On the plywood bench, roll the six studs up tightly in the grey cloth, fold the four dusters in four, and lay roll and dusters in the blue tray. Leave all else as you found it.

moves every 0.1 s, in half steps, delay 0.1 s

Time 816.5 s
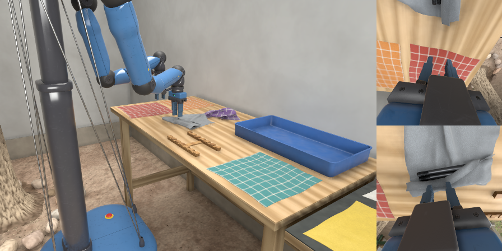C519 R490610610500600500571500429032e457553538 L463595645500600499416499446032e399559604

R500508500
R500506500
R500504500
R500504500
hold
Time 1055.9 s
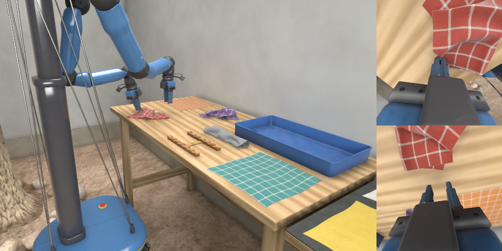C519 R474602653500600500449500586034e445543578 L429614655524596511463520409002e348558607

L492496501510500483500
L494498501509500485500
hold
L498498501501500497500
hold
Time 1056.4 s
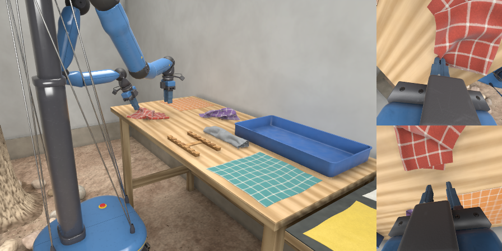C519 R474602653500600500449500586034e445543578 L427614656535592518466530411002e341555600

L500500500
hold
L500500500
hold
R496502500
R491504500
R486508497
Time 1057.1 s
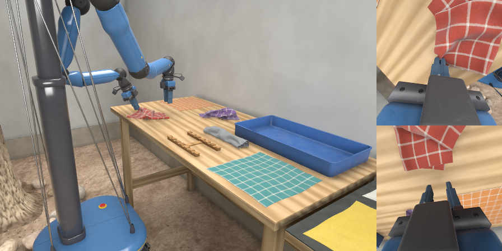C519 R474602653500600500449500586034e445543578 L427614656536592518466530411002e341555600

R481510497499498498500
R479512496497498499500
R477514497
R475516498499498498500
R475516498499498498500
